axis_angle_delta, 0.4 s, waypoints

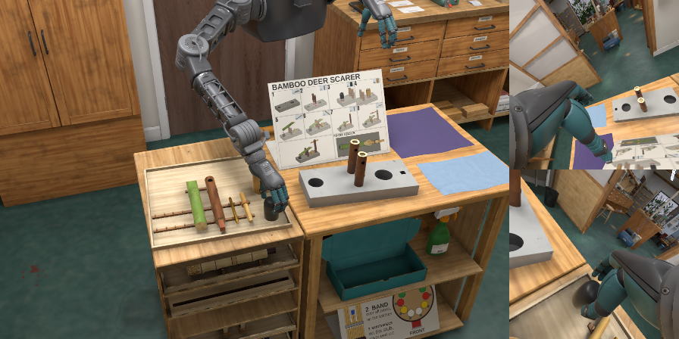R 640 -495 798, -1 0 -100, 99 15 -1, 62, tips 15 8 124, 21 85 125, 4 85 125, -13 85 121. L 509 -24 1160, 0 0 -100, -100 0 0, 96, tips 15 12 123, 21 -106 124, 4 -106 125, -13 -107 122. Base. Camera 1637 -1176 1786, -69 43 -58, 54 84 -2

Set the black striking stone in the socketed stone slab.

right position: 0.0 -0.1 -0.8; rotation: -0.62 -0.02 -0.78 0.1; thumb: 0.0 0.0 0.0; index: 0.0 0.0 0.0; middle: 0.0 0.0 0.0; ring: 0.0 0.0 0.0
left position: 0.0 0.0 0.0
base: 0.0 0.0 0.0
